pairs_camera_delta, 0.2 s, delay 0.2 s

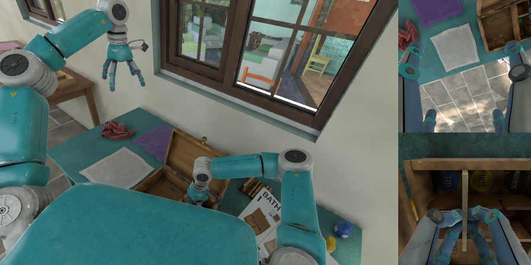R -14 293 809, -13 77 63, -98 0 -20, 5, tips 0 -9 122, 10 0 122, 0 9 123, -10 0 123. L -271 -189 698, -10 79 61, 98 20 -10, 126, tips 0 73 123, 73 0 123, 0 -73 123, -73 0 123. Base. Camera 811, 10 -78 -61

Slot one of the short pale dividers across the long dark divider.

R: position x=-1 y=+8 z=+7 grip=-5 thumb thumb_x=-1 thumb_y=+15 thumb_z=-10 index index_x=-18 index_y=+0 index_z=-11 middle middle_x=-4 middle_y=-23 middle_z=-16 ring ring_x=+23 ring_y=+0 ring_z=-16 | L: position x=+0 y=+0 z=+0 | base forward=+0 left=+0 turn_left=+0.0
